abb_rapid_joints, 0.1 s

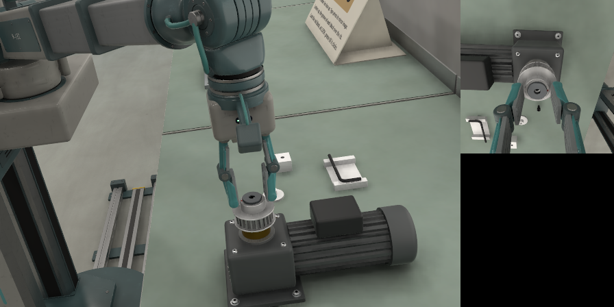R joints 52 100 156 156 0 -100 -147, 521 -598 142, 0 0 -100, -100 -9 0, 34. Torso joints 599. Camera 520 -1158 503, -3 88 -48, 99 -4 -13
MoveAbsJ [51.8,99.7,155.8,155.8,-0.1,-99.7,-147.0], vmax, fine, tool0;
g_MoveTo 33.8;
Set_torso [599.2];

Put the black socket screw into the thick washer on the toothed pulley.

MoveAbsJ [51.6,100.5,155.7,155.8,-0.1,-100.4,-145.9], vmax, fine, tool0;
